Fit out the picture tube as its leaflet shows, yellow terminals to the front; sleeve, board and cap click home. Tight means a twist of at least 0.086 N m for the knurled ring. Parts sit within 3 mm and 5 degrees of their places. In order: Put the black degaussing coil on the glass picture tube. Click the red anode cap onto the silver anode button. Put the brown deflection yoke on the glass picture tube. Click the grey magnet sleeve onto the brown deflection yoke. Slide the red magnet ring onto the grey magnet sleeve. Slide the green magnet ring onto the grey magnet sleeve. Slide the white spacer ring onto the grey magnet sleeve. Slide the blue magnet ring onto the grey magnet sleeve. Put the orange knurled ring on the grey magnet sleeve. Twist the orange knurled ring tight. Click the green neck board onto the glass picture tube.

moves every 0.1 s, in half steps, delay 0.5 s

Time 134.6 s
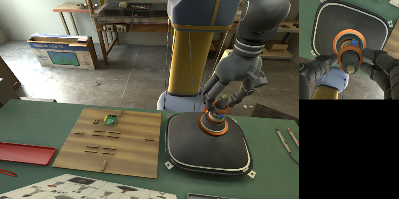C545 R556591336499600499400499496043t500467676i515533678m485532678e498448415

R501498503501608503500
R501498503499606502500
R501500503500606500500e479544488
R501498503502604501500
R501498503502602501500
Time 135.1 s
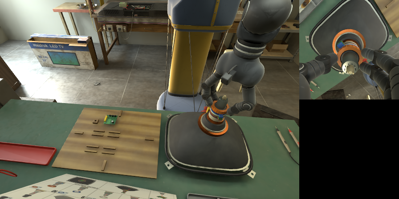C545 R556591335500600501443499582043t500466676i515532678m485532678e489459412

R501500503502604501500
R501500503502604501500e489540490
R501498503502602501500
R501500503502600501500
R501500503502598501500e487538494
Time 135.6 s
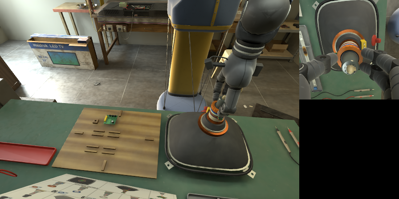C545 R555591335500600501535499594043t500466676i515532678m485532678e482469410

R503500503502598501500
R503498503499598502500
R501498503499598502500e491532495
R501500503500600500500
R501498503500600500500e493530495
